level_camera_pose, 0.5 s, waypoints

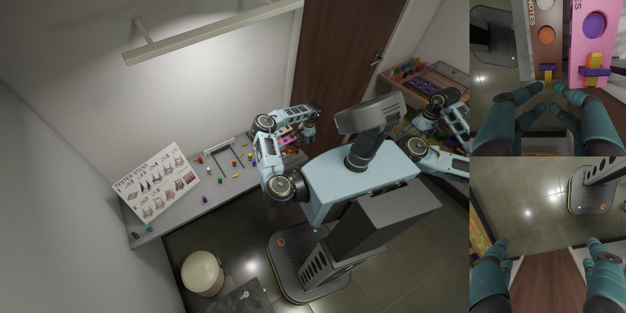R 709 846 671, -1 100 0, -96 -1 -28, 112, tips 19 -66 131, 19 66 131, -19 66 131, -19 -66 131. L 288 992 797, -2 100 -1, -46 0 89, 13, tips 18 15 130, 19 -14 131, -19 -9 129, -19 10 129. Base. Camera 1061, -6 81 59, 100 8 0
R677712418499600500404499472112t500500500i500500500m500500500r500500500 L572748449498600499454500589013t500500500i500500500m500500500r500500500 B500500500

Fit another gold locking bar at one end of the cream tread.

L575748451498600499454500589016t501502501m500494502r500506502
